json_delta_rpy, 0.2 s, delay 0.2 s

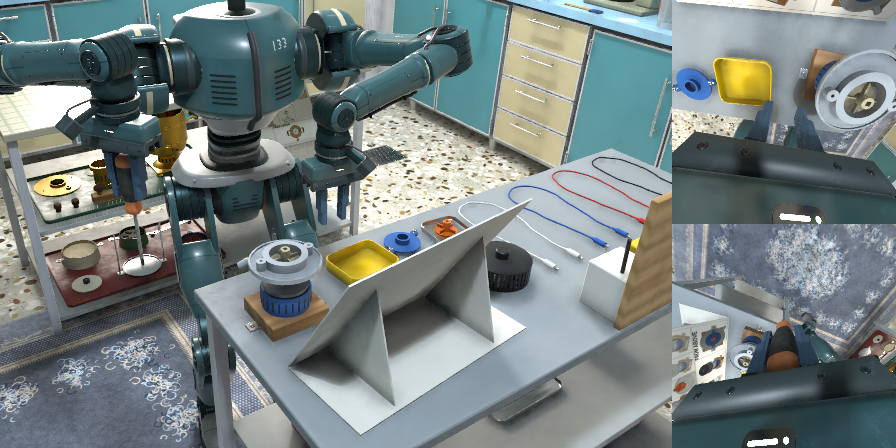R 471 -309 324, 0 0 -100, -68 -73 0, 29. L 423 57 175, 0 0 -100, 12 -99 0, 31. Base. Camera 1437 -393 822, -78 35 -51, 40 92 2

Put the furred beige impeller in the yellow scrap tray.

{"right": {"grip": 0.00}, "left": {"position": {"x": 17.0, "y": -41.0, "z": 7.2}, "rotation": {"roll": -0.2, "pitch": -0.3, "yaw": -2.5}}}
